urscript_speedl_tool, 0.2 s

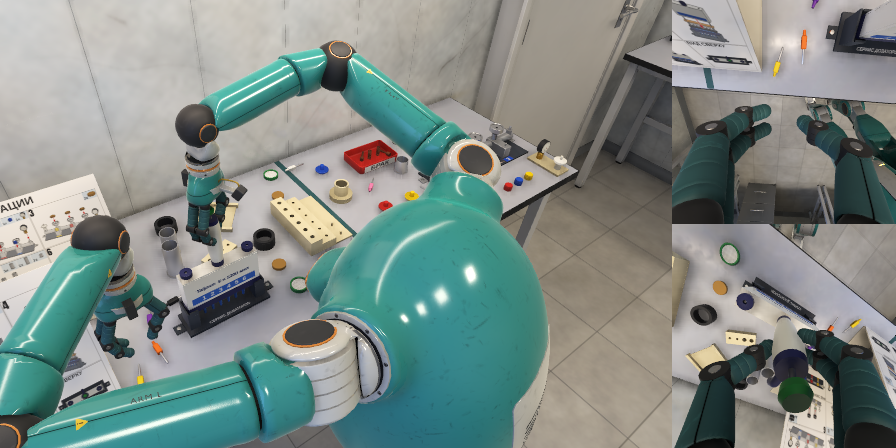R -216 685 718, -1 100 -5, -32 -4 -95, 21, tips 0 -17 144, 12 22 146, -12 20 146. L -307 731 492, 0 100 -1, 79 0 62, 28, tips 0 23 145, 12 -22 146, -12 -22 146. Base. Camera 924, 3 67 74, 100 -4 0

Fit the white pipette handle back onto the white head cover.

speedl(in_tool([0.001, 0.001, -0.028, 0.00, 0.00, 0.00]), a=5) # right
rq_move(242) # right
set_thumb([0.000, 0.000, 0.000]) # right
set_index([0.000, 0.000, 0.000]) # right
set_middle([0.000, 0.000, 0.000]) # right
speedl(in_tool([0.000, 0.000, 0.000, 0.00, 0.00, 0.00]), a=5) # left
rq_move(198) # left
set_thumb([0.000, 0.000, 0.000]) # left
set_index([0.000, 0.000, 0.000]) # left
set_middle([0.000, 0.000, 0.000]) # left
set_base([0.000, 0.000, 0.00])
